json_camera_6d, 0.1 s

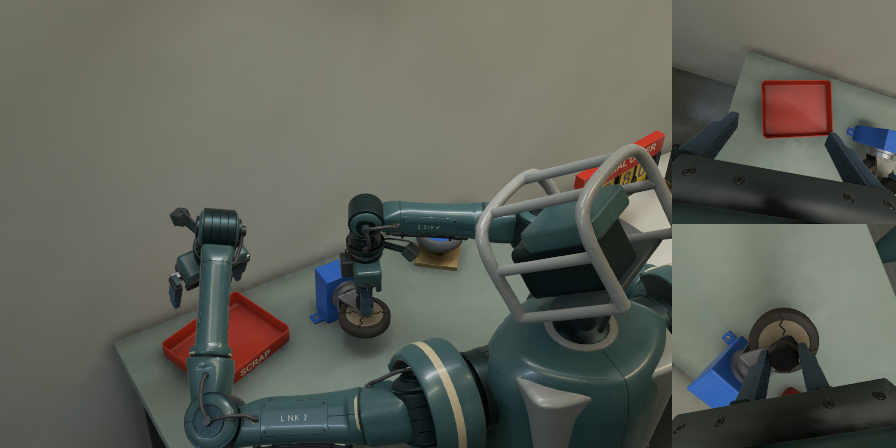R 54 144 1872, 1 76 64, 10 64 -76, 34. L -227 110 1733, -20 49 85, 83 -37 41, 110. Base. Camera 1428, -1 -77 -64
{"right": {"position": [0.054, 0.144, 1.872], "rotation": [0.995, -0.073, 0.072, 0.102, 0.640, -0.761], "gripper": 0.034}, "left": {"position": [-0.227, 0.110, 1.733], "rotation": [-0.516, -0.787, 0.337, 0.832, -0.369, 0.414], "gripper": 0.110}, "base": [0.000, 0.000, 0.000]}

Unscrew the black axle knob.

{"right": {"position": [0.055, 0.146, 1.872], "rotation": [0.840, -0.357, 0.408, 0.542, 0.530, -0.651], "gripper": 0.023}, "left": {"position": [-0.227, 0.110, 1.733], "rotation": [-0.516, -0.787, 0.337, 0.832, -0.368, 0.414], "gripper": 0.110}, "base": [0.000, 0.000, 0.000]}
